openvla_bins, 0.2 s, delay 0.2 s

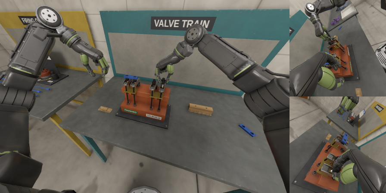R 95 -83 501, 4 78 63, -93 -20 31, 12, tips 15 31 124, 24 56 126, 6 59 125, -10 43 56, -22 42 51. L -219 -106 453, -1 76 64, -100 3 -5, 28, tips 15 -25 124, 24 -68 125, 6 -69 125, -10 -40 66, -21 -39 59. Base. Camera 533, 0 -77 -64

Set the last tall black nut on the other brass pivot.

128 131 130 129 146 143 0 128 128 128 128 128 128 128 128 128 128 128 128 128 128 128 128 128 128 128 128 128 76 128 128 128 128 128 128 128 128 128 128 128 128 128 128 128 128 128 128
